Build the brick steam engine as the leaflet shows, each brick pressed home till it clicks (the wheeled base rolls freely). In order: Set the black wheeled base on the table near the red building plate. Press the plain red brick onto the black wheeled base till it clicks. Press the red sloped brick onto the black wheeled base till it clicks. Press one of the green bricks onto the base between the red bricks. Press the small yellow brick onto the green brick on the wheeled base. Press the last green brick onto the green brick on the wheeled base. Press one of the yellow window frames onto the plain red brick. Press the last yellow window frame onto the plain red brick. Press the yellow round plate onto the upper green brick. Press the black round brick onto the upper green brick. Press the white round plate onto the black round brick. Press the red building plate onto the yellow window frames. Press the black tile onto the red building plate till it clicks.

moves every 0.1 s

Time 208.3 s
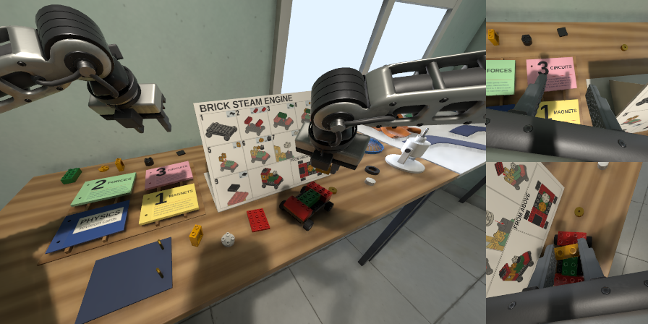C535 R549561330536582544578500437031e596503277 L441543348493577563599500511056e386522281

R503536506500516500500e484511517 L449515517500496500500
R502533504500515500500 L450515516500496500500
R501528503501512500500 L450515515500496500500
R501522502500508500500 L449515515500496500500
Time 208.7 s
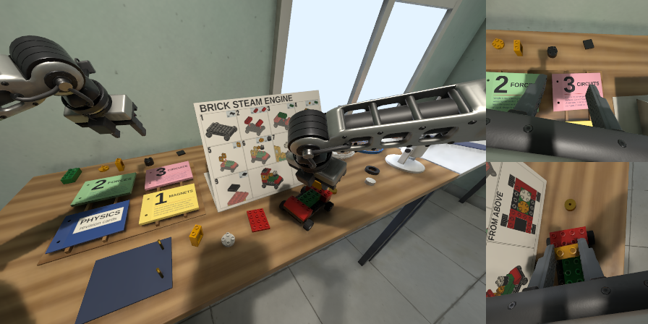C535 R550575332544582537563500423031e589508284 L419549355489578562599500517056e379527271

R501515500500505500500 L449515513500496500500
R500507500 L449516512500496500500
R500502500500501500500 L449516511500496500500
L449517510500496500500
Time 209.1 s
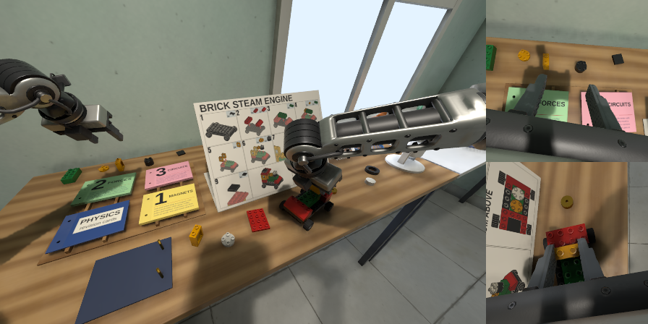C535 R550578332546582535561500420031e588510286 L397556360486578561597500523056e375531264

L450518509500496500500
R500500500 L450518508500497500500
L449519507500496500500
L449520505500496501500
